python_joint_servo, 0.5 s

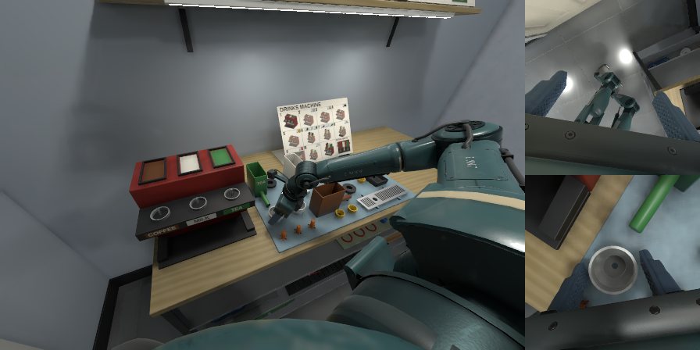R joints 96 77 -123 118 -107 44 12, 414 -315 40, 32 21 -92, 56 -83 1, 67. L joints 152 78 -122 108 -68 113 -108, 340 400 350, 0 -1 -100, 64 -76 1, 110. Torso joints 387. Base. Head -34 38. Camera 101 -48 528, 65 -44 -62, -56 -83 0
right.servo_j([1.676, 1.349, -2.147, 2.054, -1.874, 0.760, 0.204])
right.gripper.move(0.067)
left.servo_j([2.658, 1.355, -2.130, 1.891, -1.192, 1.978, -1.887])
left.gripper.move(0.110)
torso.move(0.387)
base.move(0.000, 0.000, 0.000)
head.move(-0.593, 0.663)

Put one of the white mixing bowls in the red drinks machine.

right.servo_j([1.680, 1.352, -2.144, 2.057, -1.870, 0.766, 0.201])
right.gripper.move(0.043)
head.move(-0.591, 0.662)
